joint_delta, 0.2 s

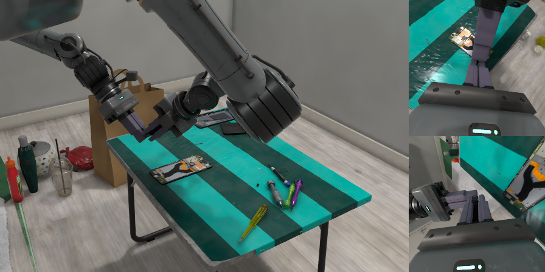R joints 7 43 -37 106 -60 -8 -73, 322 -94 105, -2 73 -68, 3 -68 -73, 13. L joints 41 32 -89 102 -30 -16 -138, 321 -64 90, 2 -69 -72, -100 -3 0, 6. Torso joints 159. Base. Camera -522 -678 637, 79 40 -47, 46 -89 0

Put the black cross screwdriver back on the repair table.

R505493497497499497502487 L501506500502501501498494 B474468445
